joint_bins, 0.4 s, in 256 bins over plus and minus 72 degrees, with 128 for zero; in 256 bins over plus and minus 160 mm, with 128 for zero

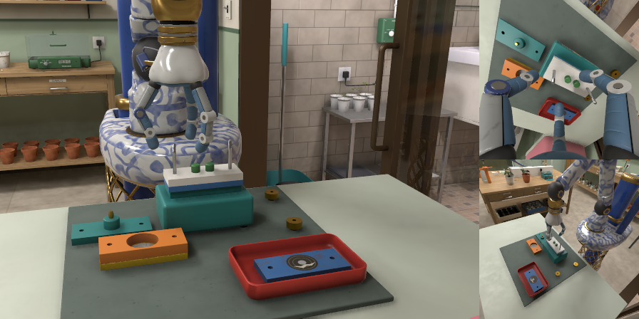R joints 20 13 20 112 -5 55 -88, 456 -21 159, 0 1 -100, 0 100 1, 72, tips 0 -44 147, 38 22 146, -38 22 146. Torso joints 544. Base. Camera 1204 -159 365, -91 29 -30, 30 95 1

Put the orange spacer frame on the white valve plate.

134 139 124 105 126 140 117 129 128 128 128 128 128 129 128 128 128 128 128 128 128
